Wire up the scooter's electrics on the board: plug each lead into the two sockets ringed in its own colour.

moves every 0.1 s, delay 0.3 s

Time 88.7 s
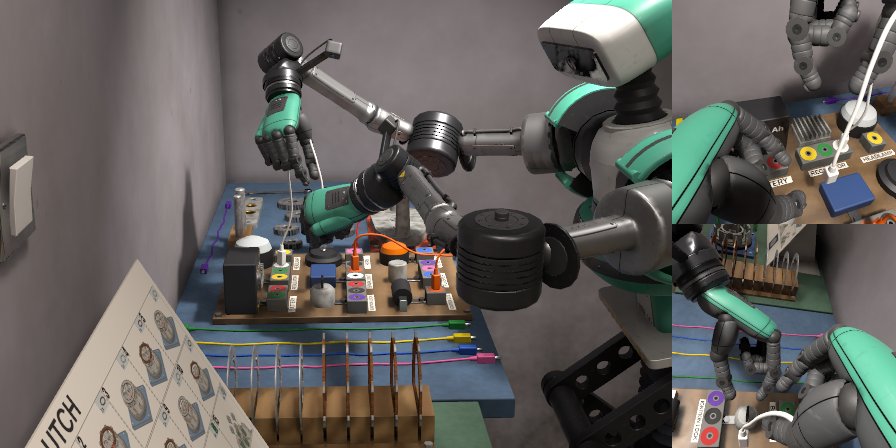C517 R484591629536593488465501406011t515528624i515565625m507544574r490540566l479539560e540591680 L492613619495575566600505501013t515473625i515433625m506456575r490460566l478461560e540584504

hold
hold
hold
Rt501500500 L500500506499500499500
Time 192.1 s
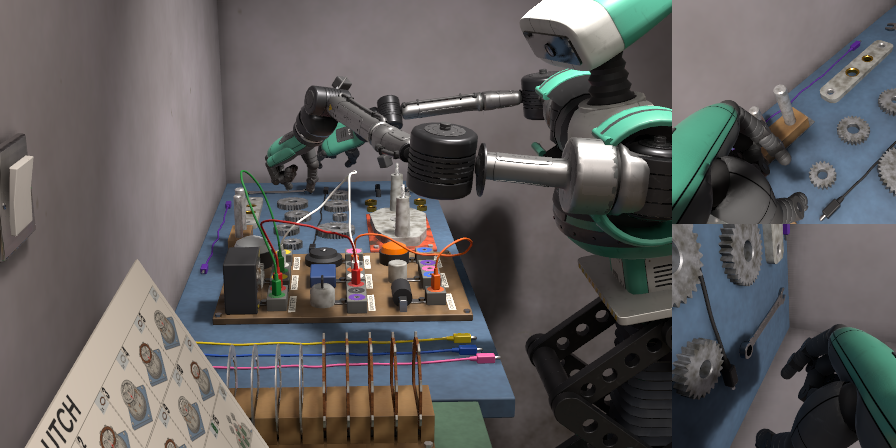C517 R495628800490565575401500487033t515514624i515580625m506543574r490540566l479539560e607583761 L479611688516592535591499459016t515476624i516432625m506456574r490460566l479461559e533576586

R498497499501500500500
R496493498
R493489496502499500500
R490485494503498500500
R487483491504498500500
R485480489505498500500
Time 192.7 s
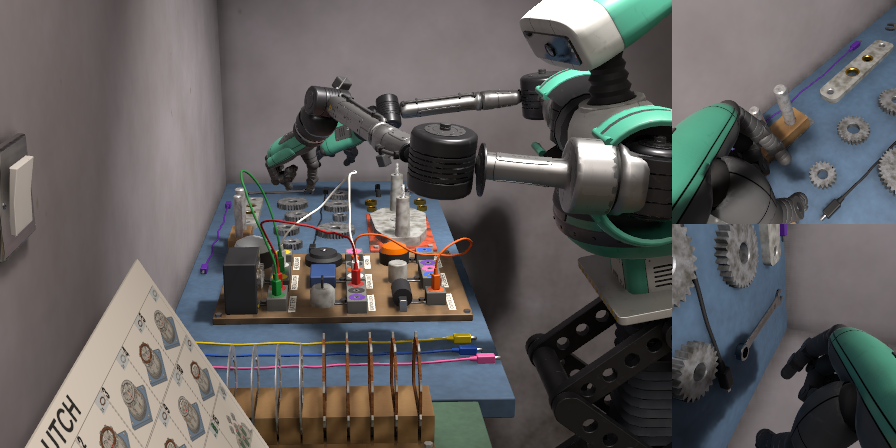C517 R495627800490564576401500487033t515514624i515580625m506543574r490540566l479539560e606583761 L478611688516592535591499459016t515476624i516432625m506456574r490460566l479461559e533576586

R483479486505497501500
R482478483504497501500
R481479480504497501500
R481481479503497500500e484501497
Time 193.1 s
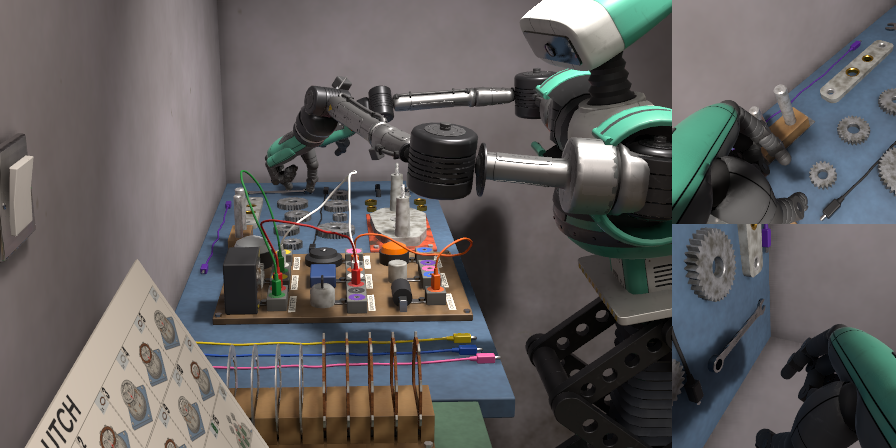C517 R490620797488561579401501484033t515514624i515580625m506543574r490540566l479539560e603583761 L478611688516592535591499459016t515476624i516432625m506456574r490460566l479461559e533576586

R482483478502497500500e483508497 Le501497500
R484486479e485511497
R487489479500499501500e485515496
R490493482499499501500e485518496
